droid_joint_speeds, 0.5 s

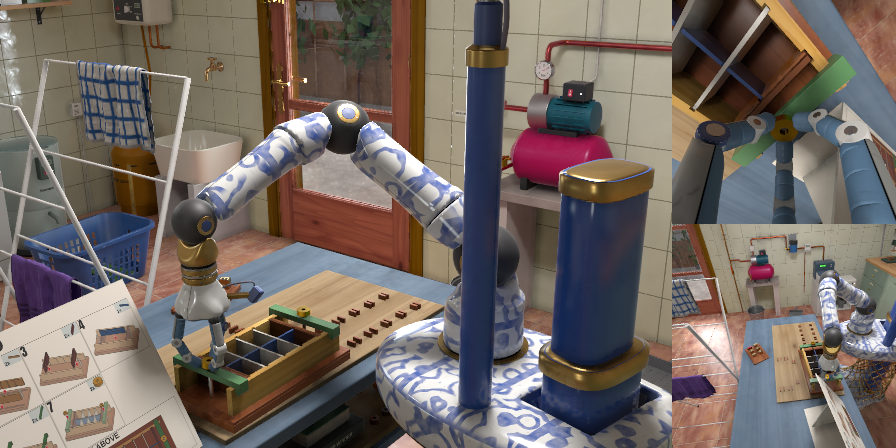R joints -16 51 64 96 -49 67 -24, 313 414 109, -1 -1 -100, -47 89 0, 20, tips 0 -18 146, 16 8 145, -15 9 145. Torso joints 506. Base. Camera -812 1000 785, 75 -58 -33, -62 -78 -2

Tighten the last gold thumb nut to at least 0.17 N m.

[-0.05, -0.09, -0.13, 0.01, 0.12, -0.08, 0.54, 0.97, 0.000, 0.000, 0.000, 0.000, 0.000, 0.000, -0.003, -0.002, 0.002, 0.000, 0.000, 0.000, 0.000]
